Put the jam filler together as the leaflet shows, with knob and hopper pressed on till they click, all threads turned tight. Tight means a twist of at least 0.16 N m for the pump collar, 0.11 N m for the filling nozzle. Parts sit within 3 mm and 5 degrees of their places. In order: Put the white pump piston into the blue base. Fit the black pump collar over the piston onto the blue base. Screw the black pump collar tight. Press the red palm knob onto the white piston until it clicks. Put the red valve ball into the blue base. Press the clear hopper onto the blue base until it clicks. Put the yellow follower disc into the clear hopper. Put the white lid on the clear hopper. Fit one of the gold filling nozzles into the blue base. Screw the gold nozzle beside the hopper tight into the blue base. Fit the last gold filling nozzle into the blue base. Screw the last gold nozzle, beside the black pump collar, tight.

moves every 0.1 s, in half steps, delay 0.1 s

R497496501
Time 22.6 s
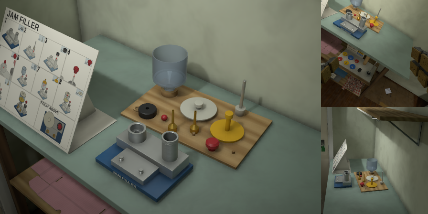C538 R465624314544541580587458474132e401504299

R496488503
R499472506500500500460
R509464525500500500460
R523466555499500502460
R537474580499502502460
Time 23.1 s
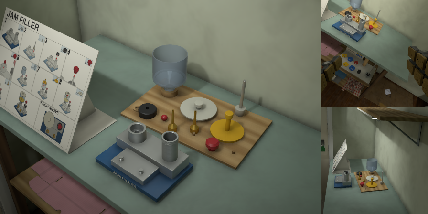C538 R468618319543541580587459474115e400500305

R544484593498502504460
R545494598499504506460
R546498597500504509460
R545500596500504509460
R545502594498506508460
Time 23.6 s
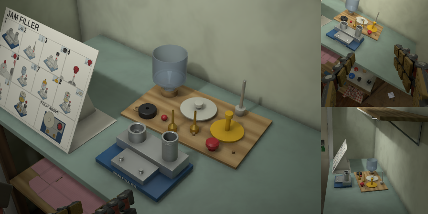C538 R481617345543545578589464472069e406495321

R545504596497506510460
R544506598497506510468
R546506597498506508500
R545510596500506509500
R545510594500506509500
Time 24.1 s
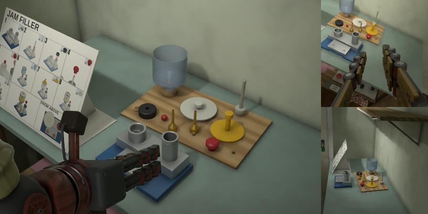C538 R494619371542551575591472469028e413494337

R545512594498506508500
R545514594497508510500
R546516597497508510500
R546516597498506508500
R545518594498506508500
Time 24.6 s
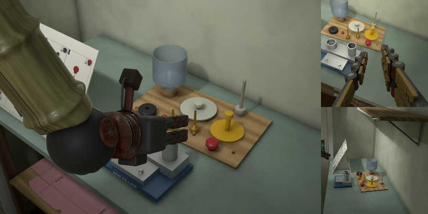C538 R508624397541556572591480464028e421497352

R546520592498508508500
R546522592498508508500
R545522594498508508500
R545524594498506508500
R545526594498506508500
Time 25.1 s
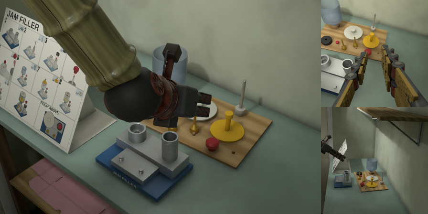C538 R520631422540561569590487459028e429504368

R546528592498508508500
R545530591498508508500
R545530591498508508500
R545530591496508507500
R546530592496508507500
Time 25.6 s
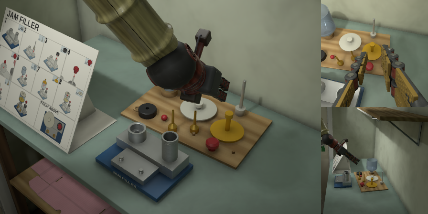C538 R533640447538566565589494454028e438516383

R546532592498508508500
R545534591499508506500
R546536590499508506500
R546536588500506504500
R544538584499504502500
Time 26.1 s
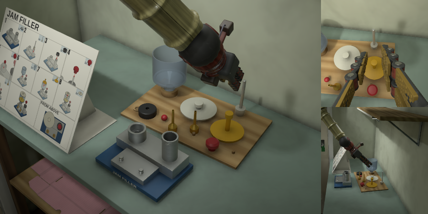C538 R546650472536570561586499449028e445533398

R540538575499504502500
R531534557
R520526535
R509514514
R502504501
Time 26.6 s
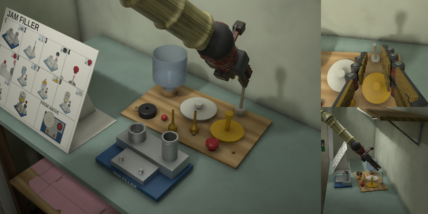C538 R554658486536571560585500448028e449548406

hold
hold
hold
hold
hold
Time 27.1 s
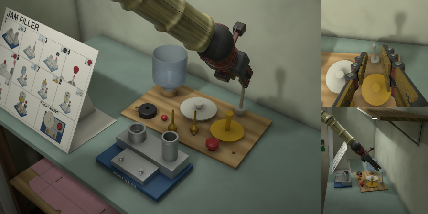C538 R554659486537571560585500448028e449549406

R494494495
R492492494
hold
hold
hold
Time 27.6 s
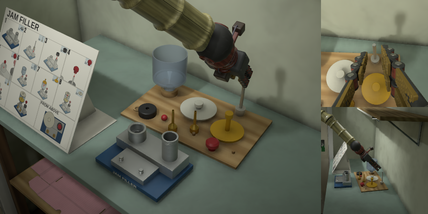C538 R553658485537571560585500448028e449548406

R502510505
R504524514
R508542523
R515546531
R517546532
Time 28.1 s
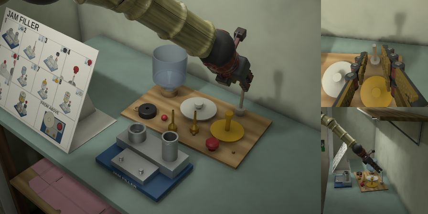C538 R556667491536571560585500448028e451560409

R515536528
R511522522
R507512513
R500504504
hold
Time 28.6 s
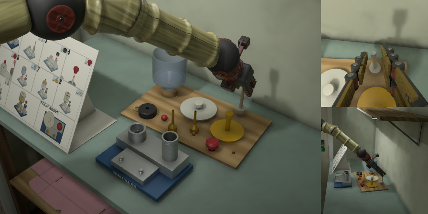C538 R560674496537571560585500448028e451574411

hold
R494496495501500498472
hold
R495496497500500500500
R495494497
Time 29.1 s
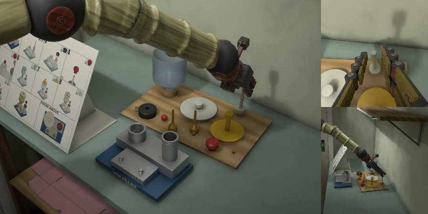C538 R560674496537571560585500448027e451574411

hold
hold
hold
hold
hold
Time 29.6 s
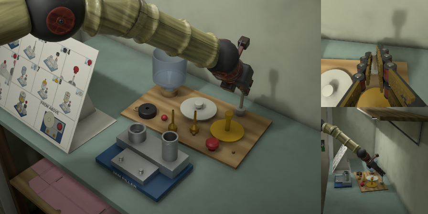C538 R560674496537571560585500448009e451574411

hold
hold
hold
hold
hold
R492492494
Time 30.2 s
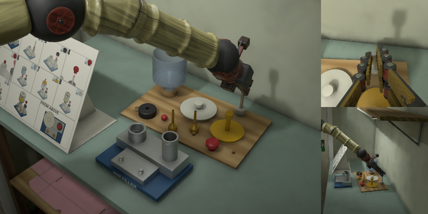C538 R560674496537571560585500448008e451574411

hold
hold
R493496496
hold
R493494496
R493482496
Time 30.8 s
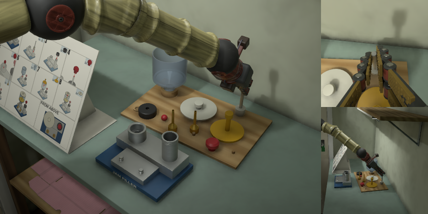C538 R560674496537571560585500448008e451573411

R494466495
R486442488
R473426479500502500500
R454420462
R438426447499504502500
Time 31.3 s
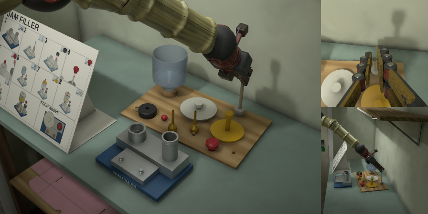C538 R555659492539570560584499447006e449553409

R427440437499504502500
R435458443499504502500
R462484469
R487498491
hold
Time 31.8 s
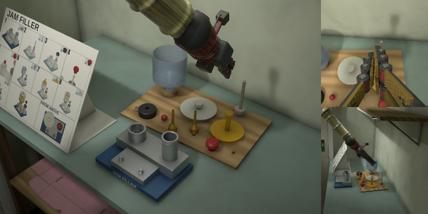C538 R544650482540571558583499444000e443534405

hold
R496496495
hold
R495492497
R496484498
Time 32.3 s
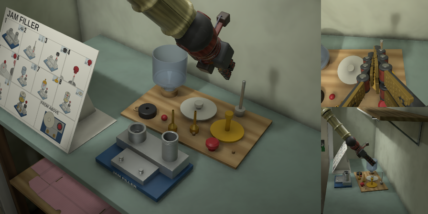C538 R544650482540571558583500444000e442534405

R502478501496502503528
R516488508492506507500
R529504518488510510500
R534522520485512510500
R533534524483514511500
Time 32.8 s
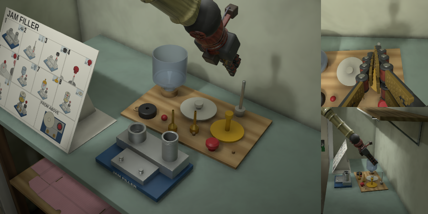C538 R550650486538578550579500439008e444539409

R526542520485514512500
R517534511490512506500
R507518504
hold
R497496496500500500500
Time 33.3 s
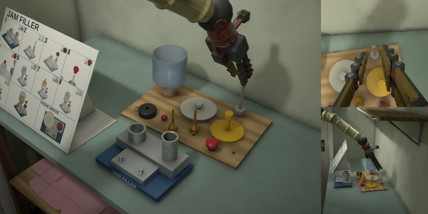C538 R554658490537584541575500433028e446551414

hold
hold
R503508504
R504520509
R509536514
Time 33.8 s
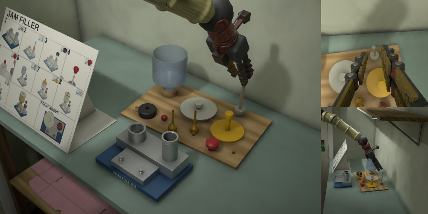C538 R555661491536584540575500433028e447556415

R513544518
R514542516
R513534514
R509522509
R502516505
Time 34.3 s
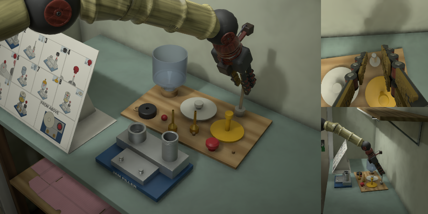C538 R559672496536584540575500434028e448577417

R497504501
hold
hold
R490494493503500499472
hold
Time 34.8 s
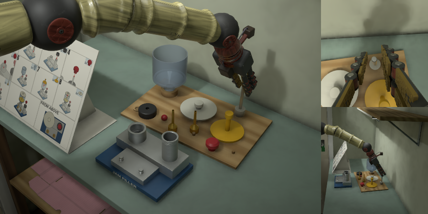C538 R560673497536584541575500434028e448581417

R493494492500500500500
hold
hold
hold
hold
